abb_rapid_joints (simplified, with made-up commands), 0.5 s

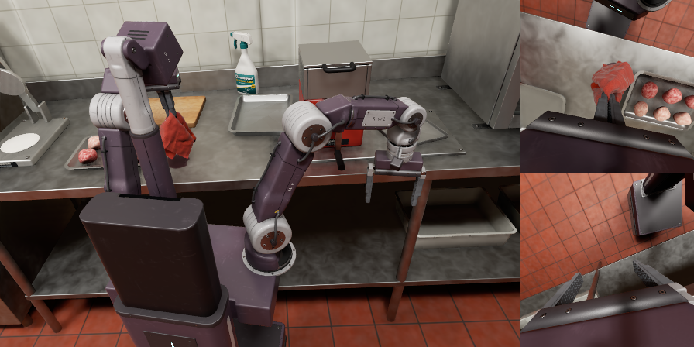R joints 63 15 88 0 77 -63, 223 -508 922, 0 0 -100, 0 100 0, 110. L joints -3 7 62 0 103 13, 388 172 1081, 14 0 -99, -18 98 -3, 3. Torso joints 473. Camera -592 -340 1610, 78 19 -60, 18 -98 -7
T_ROB_R: MoveAbsJ [63.0,15.0,88.0,-0.1,77.0,-63.0], v10, fine, tool0;
T_ROB_R: g_MoveTo 110.0;
T_ROB_L: MoveAbsJ [-2.6,7.3,61.8,0.0,103.0,13.3], v10, fine, tool0;
T_ROB_L: g_MoveTo 3.1;
Set_torso [473.1];

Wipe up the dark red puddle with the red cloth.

T_ROB_L: MoveAbsJ [-2.0,2.5,77.7,0.1,91.9,12.7], v150, fine, tool0;
T_ROB_L: g_MoveTo 5.0;
